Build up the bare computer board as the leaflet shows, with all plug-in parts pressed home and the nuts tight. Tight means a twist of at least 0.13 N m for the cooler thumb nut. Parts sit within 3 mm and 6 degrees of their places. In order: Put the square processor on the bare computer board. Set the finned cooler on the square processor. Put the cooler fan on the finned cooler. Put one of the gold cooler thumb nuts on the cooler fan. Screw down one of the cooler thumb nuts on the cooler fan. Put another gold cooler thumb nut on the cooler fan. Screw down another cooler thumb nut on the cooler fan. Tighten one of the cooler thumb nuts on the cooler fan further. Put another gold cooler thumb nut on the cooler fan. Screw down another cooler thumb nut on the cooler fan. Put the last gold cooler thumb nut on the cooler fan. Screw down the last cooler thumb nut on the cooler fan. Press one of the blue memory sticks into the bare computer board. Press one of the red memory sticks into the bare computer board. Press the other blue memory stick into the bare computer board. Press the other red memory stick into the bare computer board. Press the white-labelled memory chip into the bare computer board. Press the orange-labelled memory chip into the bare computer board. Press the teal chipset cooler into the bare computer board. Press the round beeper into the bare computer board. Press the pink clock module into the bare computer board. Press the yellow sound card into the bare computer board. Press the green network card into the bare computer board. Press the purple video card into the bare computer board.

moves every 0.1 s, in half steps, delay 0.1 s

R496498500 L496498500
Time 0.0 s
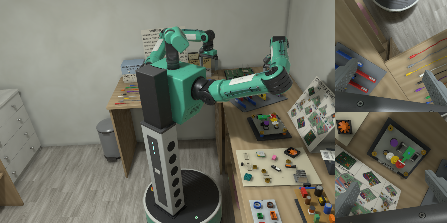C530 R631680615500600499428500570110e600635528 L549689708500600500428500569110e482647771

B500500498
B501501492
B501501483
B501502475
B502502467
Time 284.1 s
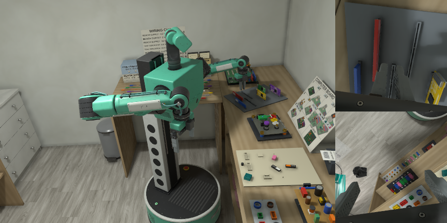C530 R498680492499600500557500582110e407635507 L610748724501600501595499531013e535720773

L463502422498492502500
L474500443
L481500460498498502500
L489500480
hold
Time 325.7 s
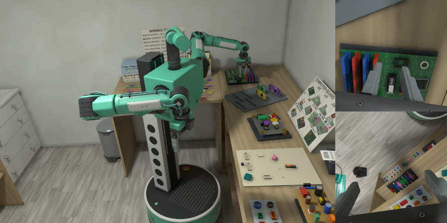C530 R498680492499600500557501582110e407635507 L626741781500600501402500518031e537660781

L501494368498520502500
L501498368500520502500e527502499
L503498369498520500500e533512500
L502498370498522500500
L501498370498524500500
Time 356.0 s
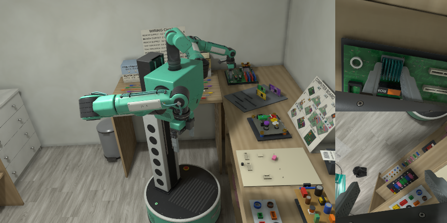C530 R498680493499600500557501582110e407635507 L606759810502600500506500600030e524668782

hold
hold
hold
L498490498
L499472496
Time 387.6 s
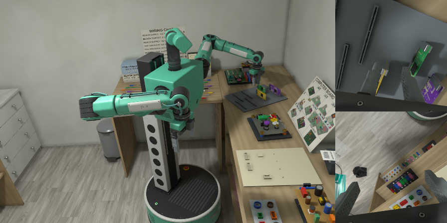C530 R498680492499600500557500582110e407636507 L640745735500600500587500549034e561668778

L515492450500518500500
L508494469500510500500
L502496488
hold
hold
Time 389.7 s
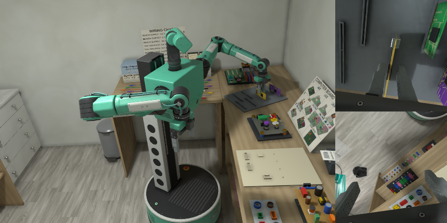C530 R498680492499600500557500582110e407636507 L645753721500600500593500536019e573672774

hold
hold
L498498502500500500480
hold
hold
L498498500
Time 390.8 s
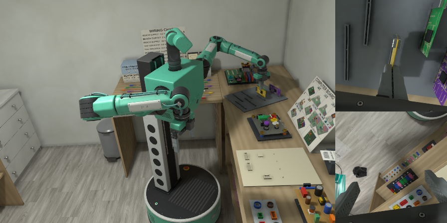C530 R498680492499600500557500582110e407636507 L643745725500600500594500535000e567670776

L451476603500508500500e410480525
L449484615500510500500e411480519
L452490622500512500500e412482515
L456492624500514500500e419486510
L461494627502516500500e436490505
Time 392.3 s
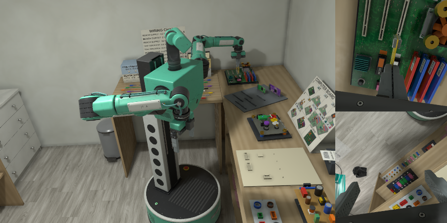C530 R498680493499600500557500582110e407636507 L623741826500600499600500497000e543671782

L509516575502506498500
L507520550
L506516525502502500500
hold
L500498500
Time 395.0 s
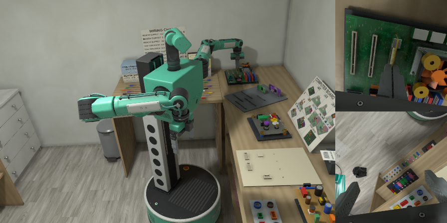C530 R497681492499600501557500582110e407636507 L625750838501600500600499494000e555678780

L498502500
L498496500
L498494500
hold
hold
hold
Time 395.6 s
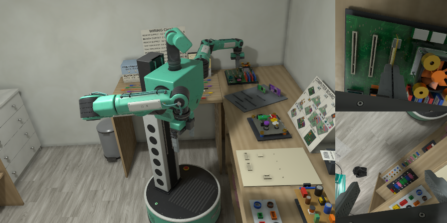C530 R498680493499600500557501582110e407636507 L625750838500600500600500494000e554677780

L498494500500500500519
hold
hold
hold
L497490493
L495472483
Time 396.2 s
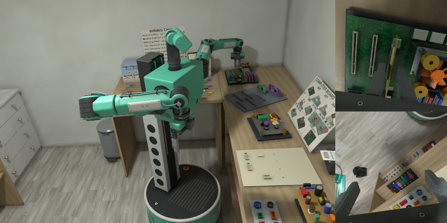C530 R498680493499600500557500582110e407636507 L625750838500600500600500494019e554677780

L492462462500496500500
L493466436498494500500
L494478410498492500500
L497492388500488500500
L504500375500484500500
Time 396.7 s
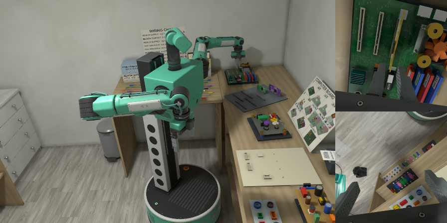C530 R498680493499600500557501582110e407635507 L624743825500600500600500498019e543671782

L511504368498482500500
L519506367498480500500
L527506369498478500500
L537506372498478500500
L544506376498480500500e547504496
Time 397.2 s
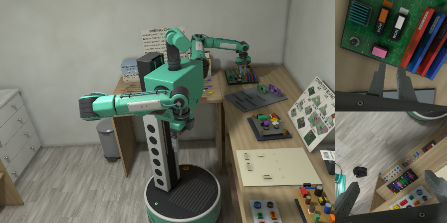C530 R498680492499600500557501582110e407635507 L629744787500600501598500518019e540666781

L551504381498482500500e560512494
L557504384498484500500e568516492
L557504396500486500500
L554504414500488500500
L544502433498492500500
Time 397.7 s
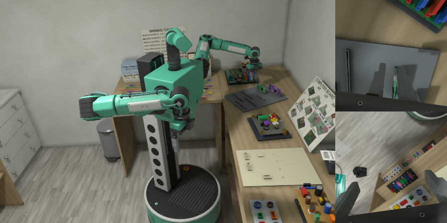C530 R498680492499600500557500582110e407636507 L644745757500600501595500533019e558669779

L533500451498494500500
L519498471
L508498489
hold
hold
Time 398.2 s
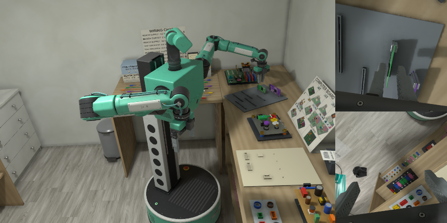C530 R498680492499600500557500582110e407636507 L651746747500600500593500536019e565670777

hold
L498520500
L498540498
L500540498
L498528500
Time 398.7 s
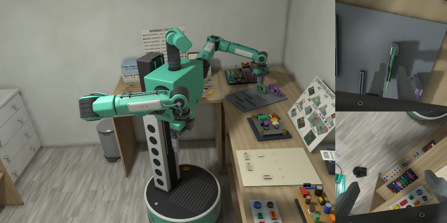C530 R498680492499600500557500582110e407636507 L651752747500600500593500536019e567671776

L496520499
L498512500
L498504500
hold
L498498502
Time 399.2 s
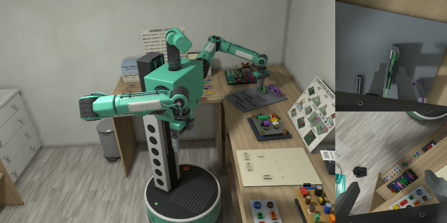C530 R498680492499600500557500582110e407636507 L651756747500600500593500536019e568671776

hold
L498498500500500498481
hold
L498498500500500500500
hold
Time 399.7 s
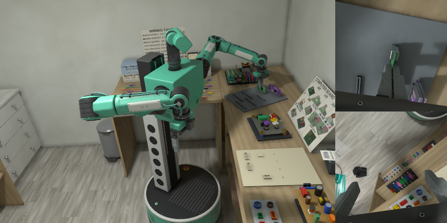C530 R498680492499600500557500582110e407636507 L651756747500600500593500536000e567671776

L498494500
L498480500
L493466503e489504504
L473464518500502500500e468498511
L447472533500504500500e444490517
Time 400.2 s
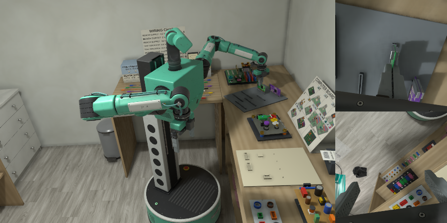C530 R498680492499600500557500582110e407636507 L650751748500600500593500536000e566671776

L426476550500506500500
L414480564500508500500
L412482576500510500500
L414484584500512500500e405482508
L421488594500516500500e408490504
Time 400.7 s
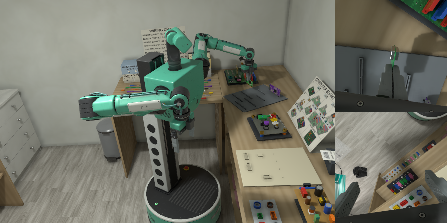C530 R498680492499600500557500582110e407636507 L627746767500600500596500528000e539664781

L427490601500518500500e421494500
L439490607500518500500e440494497
L450490611500518502500e454504498
L463488615500518500500e474508499
L475490619500518500500e492510501
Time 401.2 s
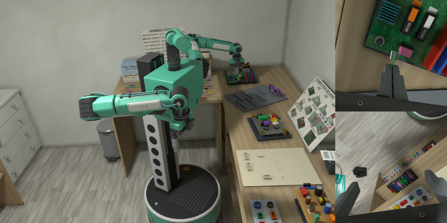C530 R497680492499600500557500582110e407636507 L612743796500600499599500511000e524664781

L486492624502518500500
L499494622502516500500
L509498619502512500500
L517504613502510500500
L520510597502508500500
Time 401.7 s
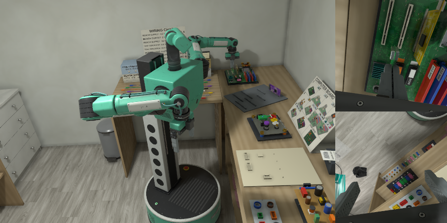C530 R498680493499600500557500582110e407636507 L611743825500600499600500499000e530668782

L519516576502506500500
L515520551502504500500
L511522528
L506514513504502499500
hold
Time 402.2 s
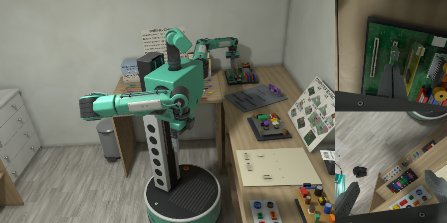C530 R498680493499600500557500582110e407636507 L615749841500600500600500494000e546676781

hold
hold
hold
L500498498
hold
L501498496
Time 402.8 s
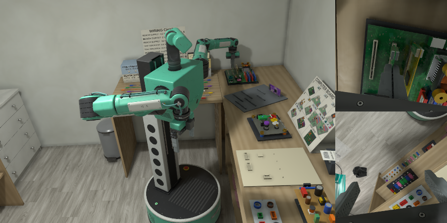C530 R498680493499600500557500582110e407636507 L616749841500600500600500494000e546676781

hold
hold
hold
L498504500498500500500
L500512498
L500512498
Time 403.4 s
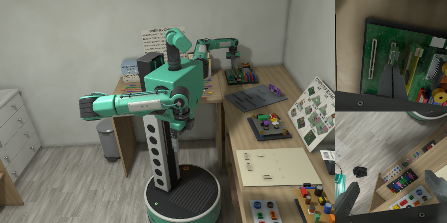C530 R498680493499600500557500582110e407636507 L616749841500600500600500494000e546676781

L498508500
L498508500
L498510500
L498508498
hold
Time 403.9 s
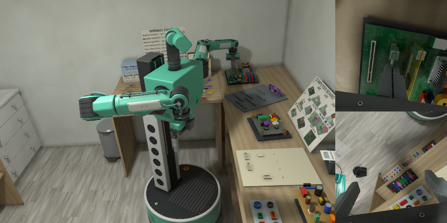C530 R498680492499600500557500582110e407636507 L616752841500600500600500494000e547678781

hold
hold
L500512498
L500522498
L500532498
L500540498
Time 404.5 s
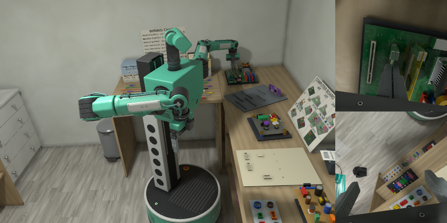C530 R497680492499600500557500582110e407636507 L616753841501600500600499494000e548679781

L500540498
hold
hold
L500526498
L500512498
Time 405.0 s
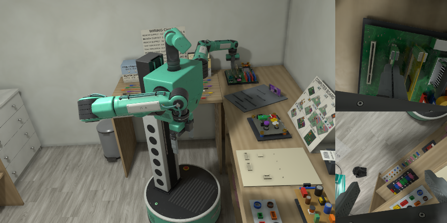C530 R497681492499600501557500582110e407636507 L616753841501600500600499494000e548679781

L501504496
L501496496
hold
hold
hold
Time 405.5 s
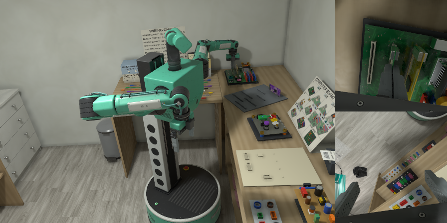C530 R498680493499600500557500582110e407636507 L616753841500600500600500494000e547678781

hold
L501496496498500500519
hold
hold
hold
L498486498
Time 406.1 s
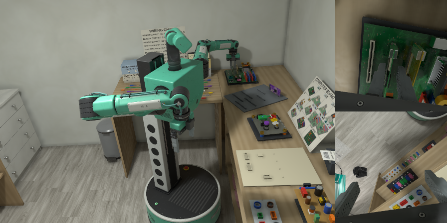C530 R498680493499600500557500582110e407636507 L616753840500600499600500494019e547678781

L501466494
L508454477500498500500
L520456455500496500500
L535468429500494500500
L547484407500492500500
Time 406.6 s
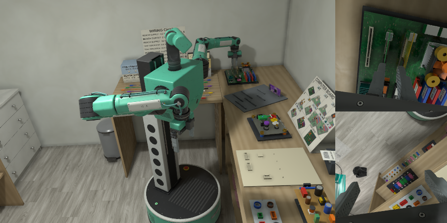C530 R498680493499600500557500582110e407636507 L621743831500600500600500497019e544673782

L555494394500490500500
L558496388500488500500
L561498385498486500500
L559498384498484500500
L559498386500484498500
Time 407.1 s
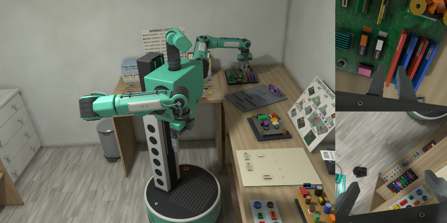C530 R498680493499600500557501582110e407636507 L637743802500600500600500509019e548670781

L557498386500484500500
L557498386498484500500
L559500384498482500500
L559500386500484500500
L559498386500486500500
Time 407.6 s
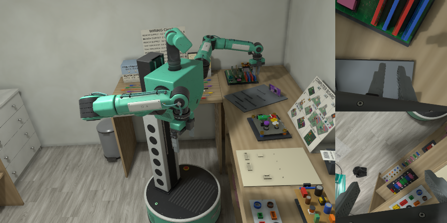C530 R498680492499600500557501582110e407636507 L653743770500600500597500524019e562670778

L558498388500486500500
L556498390500488500500
L550496399498490500500
L544496412498492498500
L534498433500494498500
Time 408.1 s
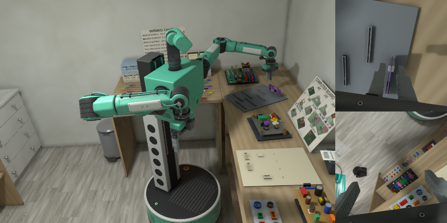C530 R498680492499600500557500582110e407636507 L667742745500600500594500534019e577674772

L523498451500496500500
L513498470
hold
hold
hold
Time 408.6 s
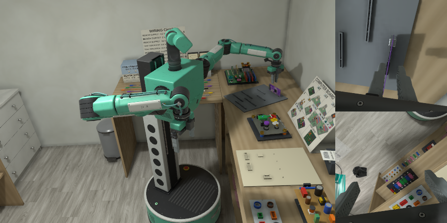C530 R498680492499600500557500582110e407636507 L672742735500600500593500536019e585676767

L498498500
hold
L498498500
L496498501
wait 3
L502508490
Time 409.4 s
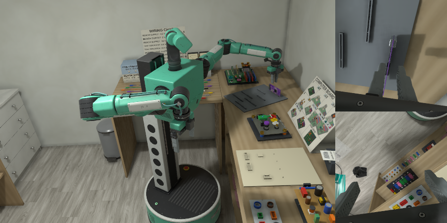C530 R498680492499600500557500582110e407636507 L671742735500600500593500536019e585676767

L503518480
L504522478
L501522484500500498500
L499524492
L496524497
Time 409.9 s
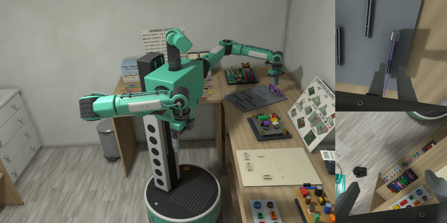C530 R498680492499600500557500582110e407636507 L673748731500600500593500536019e588677766

L498518502
L498512502
L498506500
hold
hold
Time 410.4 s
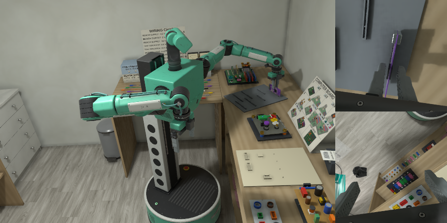C530 R498680492499600500557500582110e407636507 L673752731501600500593500536019e588677766

hold
L498498500500500500481
hold
hold
hold
L498486500
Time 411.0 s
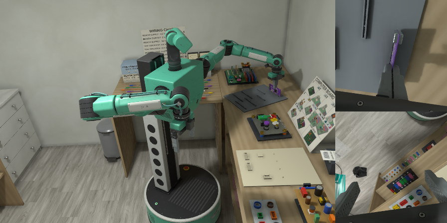C530 R498680492499600500557500582110e407636507 L673752731501600500593499536000e588677766

L498466500
L486452510
L462450530500502500500
L442454553500506500500e437486538
L427462570498508500500
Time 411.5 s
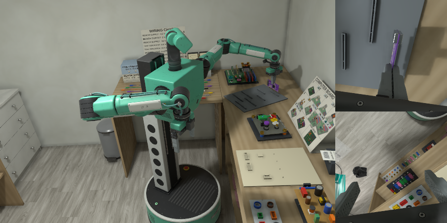C530 R498680492499600500557500582110e407636507 L666742737501600500594499534000e579675771

L419472581498508500500
L414478586500510502500
L417482589500512502500e408482528
L421486594500512500500e411488523
L422488596500512500500e414488517
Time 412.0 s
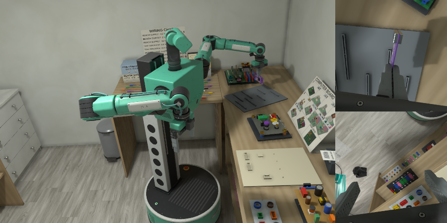C530 R498680492499600500557500582110e407636507 L644737761501600499597500525000e554669780

L426486599502514500500e417484512
L429486601502514500500e426488507
L433488604500516500500e432492504
L437488607500516500500e441494502
L438486609500514502500e453496500
